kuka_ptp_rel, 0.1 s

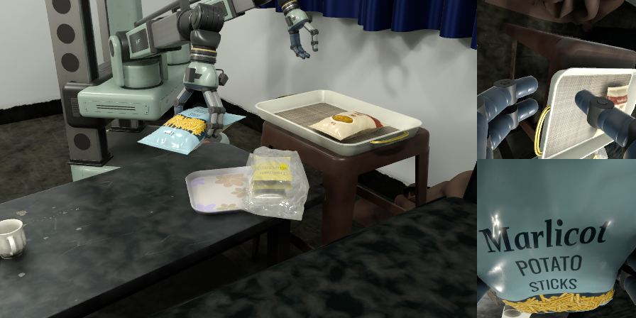R joints 51 105 198 -14 -95 -26, 404 -705 617, -8 -28 -95, 89 -45 6, 87, tips 0 -53 145, 12 51 147, -12 52 146. L joints -11 110 58 15 -78 155, 603 2 653, 46 -35 -82, 66 -49 57, 34, tips 0 26 145, 12 -25 147, -12 -25 147. Torso joints 181. Camera 739 -1762 1020, -20 89 -40, 98 21 -2

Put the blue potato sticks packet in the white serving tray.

R: PTP_REL {A1 -2.07, A2 0.23, A3 -7.5, A4 0.05, A5 -0.85, A6 2.74}
R: GRIP(72.9)
L: GRIP(34.3)
